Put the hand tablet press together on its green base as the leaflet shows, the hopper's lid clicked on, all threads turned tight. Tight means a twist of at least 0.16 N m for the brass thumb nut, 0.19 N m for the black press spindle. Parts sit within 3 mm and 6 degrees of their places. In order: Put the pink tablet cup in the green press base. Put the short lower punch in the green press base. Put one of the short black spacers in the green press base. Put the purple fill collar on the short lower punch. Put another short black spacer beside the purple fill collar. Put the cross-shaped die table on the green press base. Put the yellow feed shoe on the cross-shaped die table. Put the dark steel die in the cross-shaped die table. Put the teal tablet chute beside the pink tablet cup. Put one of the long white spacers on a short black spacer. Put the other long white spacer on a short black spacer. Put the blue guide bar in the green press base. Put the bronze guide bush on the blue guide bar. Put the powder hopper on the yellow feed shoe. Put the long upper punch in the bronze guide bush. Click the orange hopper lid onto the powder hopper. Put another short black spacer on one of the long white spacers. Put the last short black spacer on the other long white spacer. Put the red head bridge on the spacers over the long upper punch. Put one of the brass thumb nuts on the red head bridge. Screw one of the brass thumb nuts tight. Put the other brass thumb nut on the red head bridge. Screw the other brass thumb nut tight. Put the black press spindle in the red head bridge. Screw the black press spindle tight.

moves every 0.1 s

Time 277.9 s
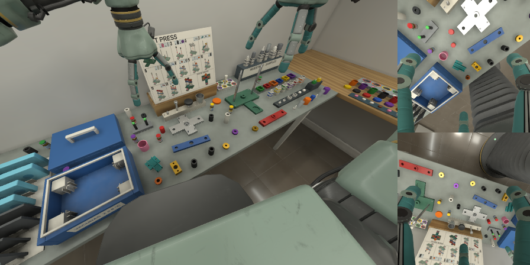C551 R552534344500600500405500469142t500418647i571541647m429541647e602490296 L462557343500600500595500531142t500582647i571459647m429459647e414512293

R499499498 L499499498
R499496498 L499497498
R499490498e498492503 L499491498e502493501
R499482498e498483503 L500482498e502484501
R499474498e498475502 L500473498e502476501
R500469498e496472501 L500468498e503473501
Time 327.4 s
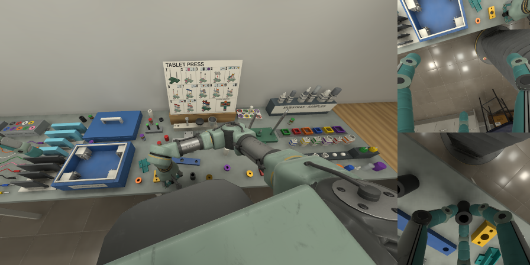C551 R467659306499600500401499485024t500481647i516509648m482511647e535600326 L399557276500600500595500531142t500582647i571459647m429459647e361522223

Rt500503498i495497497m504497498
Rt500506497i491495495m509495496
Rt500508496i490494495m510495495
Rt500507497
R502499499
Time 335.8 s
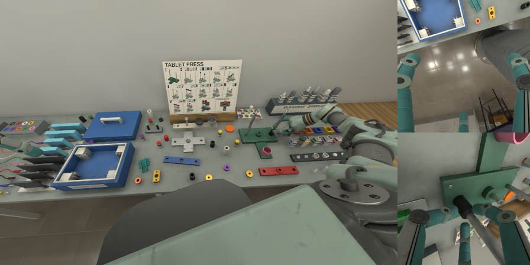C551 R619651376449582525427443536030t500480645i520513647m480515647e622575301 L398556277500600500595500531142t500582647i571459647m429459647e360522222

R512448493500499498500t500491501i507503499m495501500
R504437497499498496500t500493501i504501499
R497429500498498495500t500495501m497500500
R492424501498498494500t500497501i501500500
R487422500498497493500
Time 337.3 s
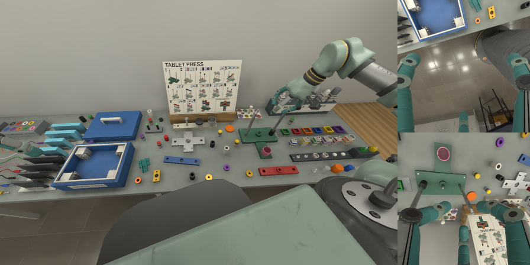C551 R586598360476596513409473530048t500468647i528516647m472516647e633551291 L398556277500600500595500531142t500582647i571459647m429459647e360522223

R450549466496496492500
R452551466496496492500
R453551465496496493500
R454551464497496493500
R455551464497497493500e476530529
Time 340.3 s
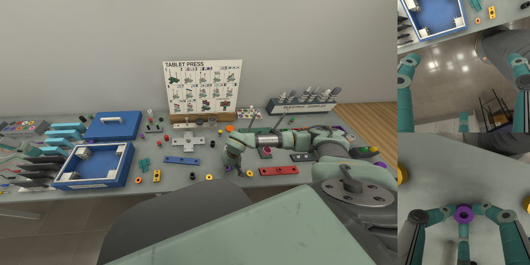C551 R539665324500600500402500520028t500478646i520511646m481511646e606590311 L398556277500600500595500531142t500582647i571459647m429459647e361522223

Ri484491492
R499499499
hold
hold
Rm515490491
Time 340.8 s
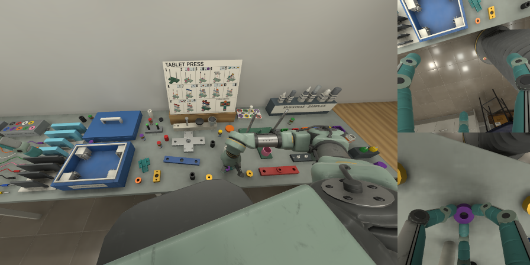C551 R538665324500600500402500520027t500479646i519511646m482511646e606591312 L398556277500600500595500531142t500582647i571459647m429459647e361522223

hold
hold
R500489499
R501479500e502487506
R505469502
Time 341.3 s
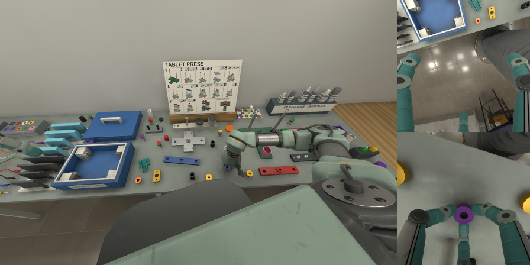C551 R538662324500600500402500520027t500479646i519511646m482511646e606589312 L398556277500600500595500531142t500582647i571459647m429459647e361522223

R512464504m514490492
R526464509
R540465516500501500500
R552470524500502500500
R559474530500503500500
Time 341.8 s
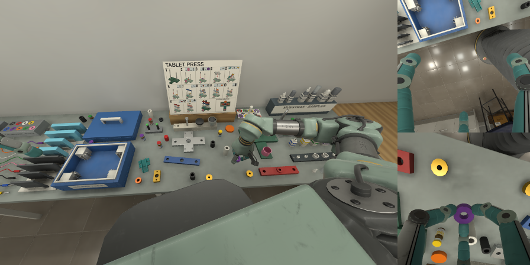C551 R552647330500600500402500521027t500479646i519511646m482510646e618575308 L398557276500600500595500531142t500582647i571459647m429459647e361522223

R561479535
R561483539500502500500
R558487543500502500500
R556490547500503500500
R551495552
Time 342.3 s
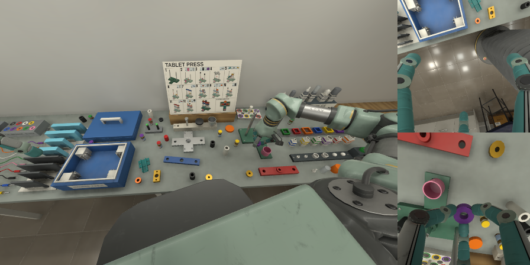C551 R579640349500600499403500525027t500479646i519511646m482510646e627564300 L398556277500600500595500531142t500582647i571459647m429459647e360522223

R544499555501502500500
R532503554501502500500t500513494i485490492m514489493
R521506550
R510507540e476510527
R504506528
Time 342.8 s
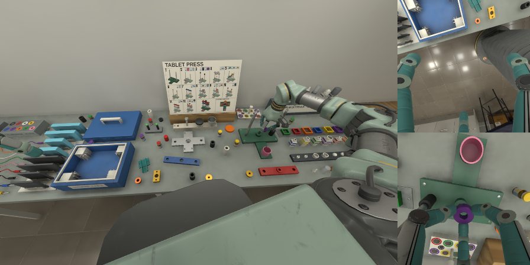C551 R594641373499600499404499528027t500478646i519511646m482510646e619568308 L398556277500600500595500531142t500582647i571459647m429459647e360522222

R500503514
hold
hold
hold
hold
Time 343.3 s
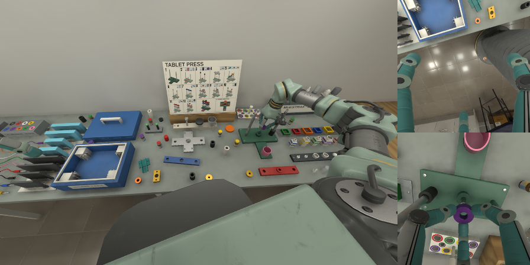C551 R594642377499600500404500528027t500478646i519511646m482510646e617568311 L398556276500600500595500531142t500582647i571459647m429459647e360522222

R499506499500500499500i487489492
R499514499
R499517499
R500516499
R500517499
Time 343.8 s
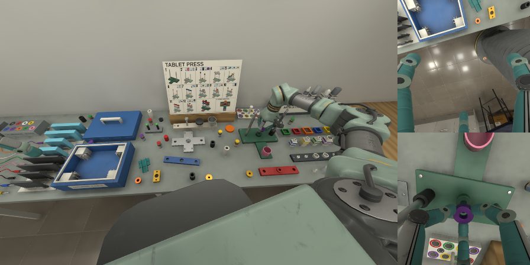C551 R594648377500600500404500528027t500478646i519510646m482510646e615571312 L398556276500600500595500531142t500582647i571459647m429459647e361522222

R500519498
R500518498
R500514499
R500508499
hold
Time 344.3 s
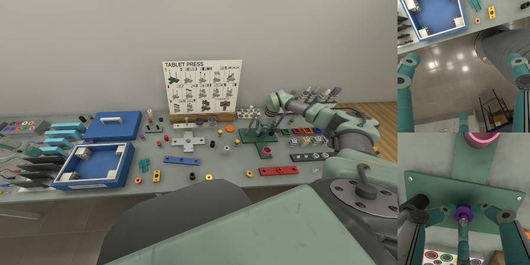C551 R594656377500600500404500528027t500478646i519510646m482510646e613575312 L398556276500600500595500531142t500582647i571459647m429459647e361522222

hold
hold
hold
Rt500511496i490493495m511492495
R500498499500501500500t500504499i496497499m504497499
Rt500499500i501500500m499500500
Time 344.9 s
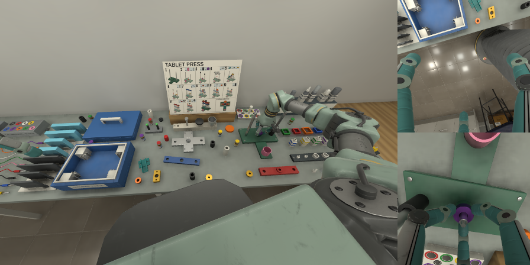C551 R594656377500600500404500528028t500478647i519511646m481510647e613575312 L398556276500600500595500531142t500582647i571459647m429459647e361522222

R500497499500500500500t500498500i502501500m498501500
R500489497t500497499i503501499m497501499
R499479494500499500500t500496500i503502500m497502500
R497467485500498500500t500495500i505503500m494504500
R494460473i503503501
